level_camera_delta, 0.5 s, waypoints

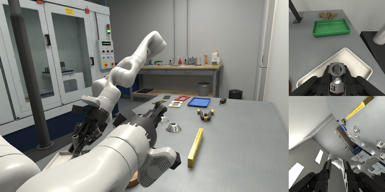R 19 156 407, 36 1 93, -58 78 22, 28. L -243 293 511, -48 65 -59, -78 0 63, 20. Camera 365, -1 25 97, 100 5 0

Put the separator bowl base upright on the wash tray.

R500500500 L499501500500500500525
